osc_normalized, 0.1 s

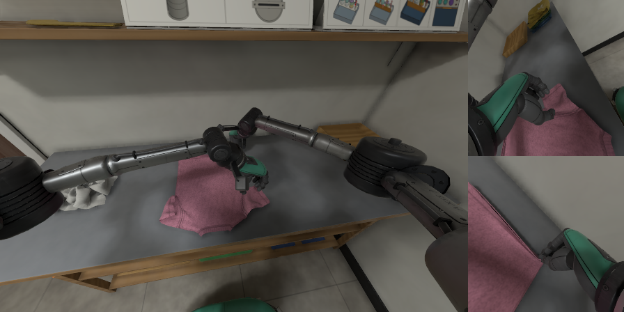R 666 -107 826, -8 -1 -100, 98 19 -8, 0, tips 12 44 124, 22 46 124, 5 54 126, -13 47 122, -28 48 109. L 430 -121 871, -1 2 -100, -23 97 2, 36, tips 15 -22 124, 21 -72 125, 4 -72 125, -13 -72 122, -27 -75 109. Base. Head -9 34. Camera 151 -13 1281, 72 -12 -68, -15 -99 2

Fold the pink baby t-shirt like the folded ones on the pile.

[0.000, 0.000, 0.000, 0.000, 0.000, 0.000, 1.00, 0.000, 0.000, 0.000, 0.000, 0.000, 0.000, 0.000, 0.000, 0.000, 0.000, 0.000, 0.000, 0.000, 0.000, 0.000, -0.003, -0.060, -0.023, 0.008, 0.008, -0.024, 0.25, 0.000, 0.000, 0.000, 0.000, 0.000, 0.000, 0.000, 0.000, 0.000, 0.000, 0.000, 0.000, 0.000, 0.000, 0.000, 0.000, 0.000, 0.000, 0.000, 0.000]
